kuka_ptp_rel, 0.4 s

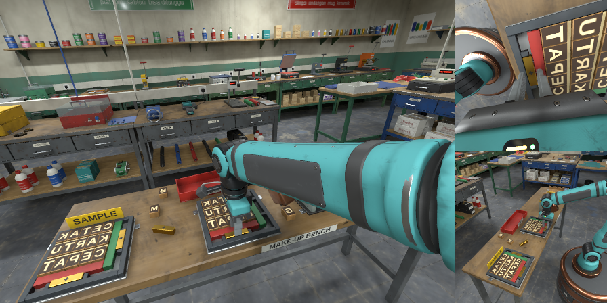R joints -3 -17 126 0 72 102, 464 18 47, 0 0 -100, 99 -16 0, 23. Camera 71 209 498, 82 -37 -43, -43 -90 -5

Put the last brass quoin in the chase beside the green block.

PTP_REL {A1 -6.90, A2 4.18, A3 -6.08, A4 -0.10, A5 2.04, A6 14.24}
GRIP(28.4)
